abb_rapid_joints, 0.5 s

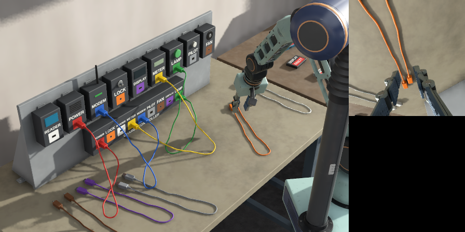R joints -36 29 -16 113 3 14 12, 560 187 79, 43 6 -90, -14 99 0, 32. Torso joints 369. Base. Camera -1042 616 1209, 81 -9 -58, -12 -99 0
MoveAbsJ [-35.6,29.2,-15.8,113.4,3.4,13.6,12.2], vmax, fine, tool0;
g_MoveTo 31.9;
Set_torso [369.1];
Set_base [0.0,0.0,0.0];

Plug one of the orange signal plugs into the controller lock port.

MoveAbsJ [-34.4,37.8,-16.7,105.4,3.7,4.4,13.5], vmax, fine, tool0;
